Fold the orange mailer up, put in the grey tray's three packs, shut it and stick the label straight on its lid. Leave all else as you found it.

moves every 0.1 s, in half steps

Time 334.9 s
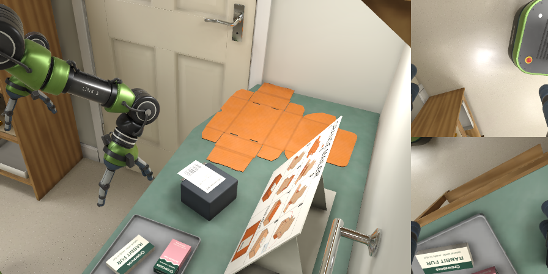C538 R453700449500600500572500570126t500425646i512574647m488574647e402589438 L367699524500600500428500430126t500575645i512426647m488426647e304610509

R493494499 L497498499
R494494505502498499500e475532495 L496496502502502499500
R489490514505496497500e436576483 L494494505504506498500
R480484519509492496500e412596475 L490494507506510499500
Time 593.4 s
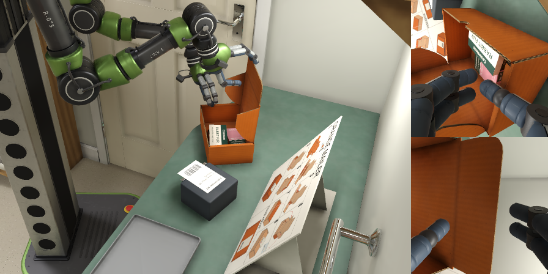C538 R533656527576554536549416523065t500458645i512540647m488540646e423641484 L510700552537548421494586550003t500509644i512489647m488489647e406642590

R540506505501500497500 L497514499t500521505
R561516506502500495500 L497516499t500521505
R561528506504500494500 Lt500522505
R545540505504500494500 Lt500523505
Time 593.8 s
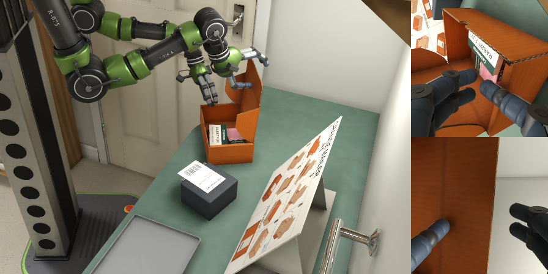C538 R542659528577552537547414522065t500458645i512540647m488540646e428640486 L510701552537548421495586550003t500509644i512489647m488489647e406642590

R521546503505500488500 Lt500524506
R503544501508500480500 Lt500525506
R492534502513500471500 Lt500526506
R487522502517500462500 Lt500527506
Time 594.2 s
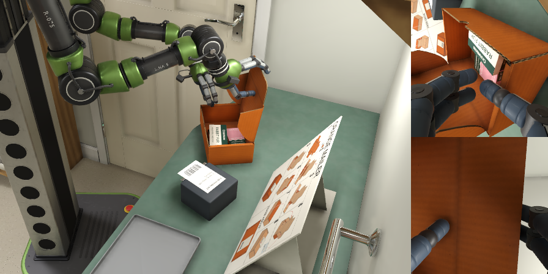C538 R543666528583540539536408517066t500458645i512542647m488540646e424641484 L510700552537548421495586550003t500509644i512489647m488489647e406642590

R480518501520500459500t500500501
R474518502521500456500i500497500 L499518498499500503500t500527506
R472518503521500456500i500495500 Lt500528505
R472520503520500454500t500503500i500497500m500498500
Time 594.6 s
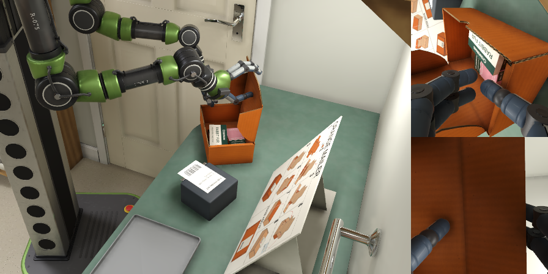C538 R539668529590513542512401505068t500459646i512546647m488541646e411642480 L510700552537548421494586550004t500510645i512489647m488489647e407642590

R478522504520500454500t500506500i500494500m500495500 Lt500529505
R482524504522500454500t500509499i500492500m500492500
R485524505522498454500t500507499 Lt500529505
R482526504520498459500t500502500i500494500m500494500 Lt500530505
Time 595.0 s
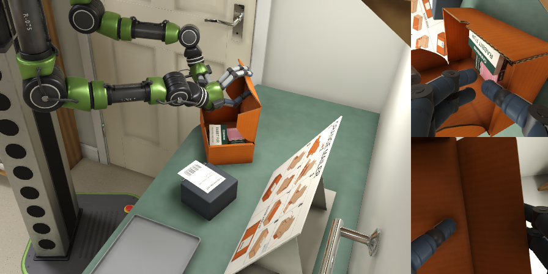C538 R535669529589483543485401493059t500466645i512545647m488540647e404642478 L510700552537549421494586550005t500511645i512489647m488489647e407642590

R477530503514500466500t500498500i500496500m500496500
R473534500511500477500t500495501i500498500m500498500
R472534498506500486500t500494501i500495500m500499500 L497520499t500530505
R474532497505500491500t500494500m500499500
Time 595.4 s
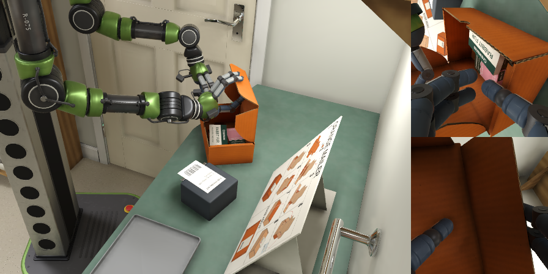C538 R530674529586468541471405487065t500461646i512545647m488542646e403642477 L510700552537549421494586550005t500511645i512489647m488489647e407642590

R477530498t500496500i500494499 Lt500531505
R479530499503500496500i500493499
R479536499502500499500i500493499m500497500
R479540499i500493500 Lt500532505
